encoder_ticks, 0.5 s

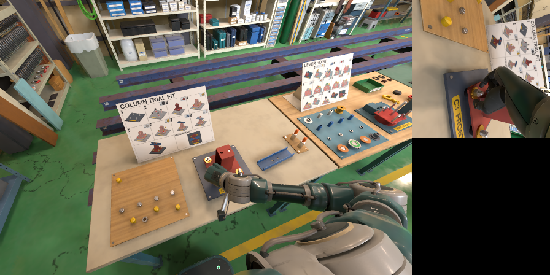R joints 9 60 -53 129 0 -57 24, 402 -180 920, 30 -35 -89, 76 65 0, 19, tips 14 23 124, 15 71 125, 6 43 74, -10 41 65, -21 40 59. Torso joints 838. Base. Head -20 49. Camera 125 -31 1557, 61 -22 -76, -34 -94 0
2154,2732,1450,3519,2051,1397,2325,19,14,23,124,15,71,125,6,43,74,-10,41,65,-21,40,59,838,0,0,2048,1820,2608

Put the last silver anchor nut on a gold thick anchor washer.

2221,2560,1467,3590,2118,1125,2374,20,14,23,124,15,71,126,6,43,74,-10,40,66,-21,40,59,839,0,0,2048,1821,2608
